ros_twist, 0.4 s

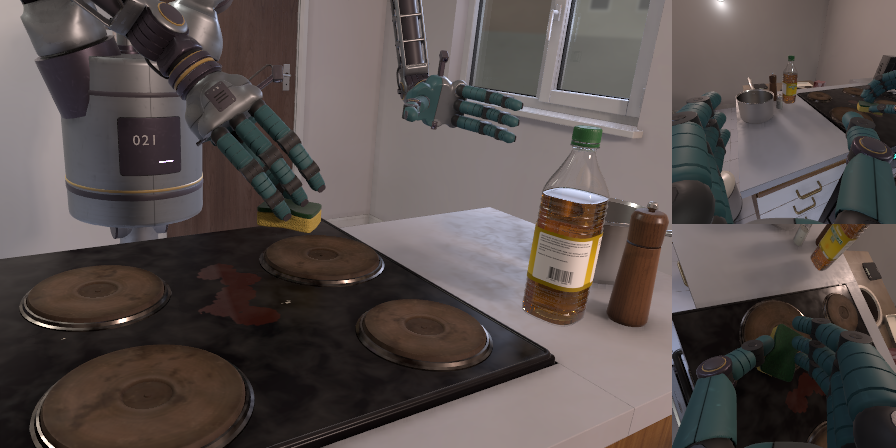R 761 81 107, 54 47 -70, 84 -38 40, 31, tips 0 -33 232, 37 26 235, 0 26 235, -37 31 236. L 623 568 201, 93 -36 -7, -36 -93 3, 202, tips 0 120 232, 37 -117 234, 0 -117 234, -37 -117 234. Camera 1601 -363 371, -80 51 -31, 52 85 6

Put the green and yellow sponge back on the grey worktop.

right_twist: {linear: {x: -0.001, y: 0.228, z: 0.001}, angular: {x: 0.00, y: 0.01, z: 0.59}}
right_gripper: {position: 0.028}
right_thumb: {thumb_x: 0.000, thumb_y: 0.000, thumb_z: 0.000}
right_index: {index_x: 0.000, index_y: 0.000, index_z: 0.000}
right_middle: {middle_x: 0.000, middle_y: 0.000, middle_z: 0.000}
right_ring: {ring_x: 0.000, ring_y: 0.000, ring_z: 0.000}
left_twist: {linear: {x: -0.002, y: 0.001, z: 0.000}, angular: {x: 0.00, y: 0.00, z: 0.00}}
left_gripper: {position: 0.202}
left_thumb: {thumb_x: 0.000, thumb_y: 0.000, thumb_z: 0.000}
left_index: {index_x: 0.000, index_y: 0.000, index_z: 0.000}
left_middle: {middle_x: 0.000, middle_y: 0.000, middle_z: 0.000}
left_ring: {ring_x: 0.000, ring_y: 0.000, ring_z: 0.000}
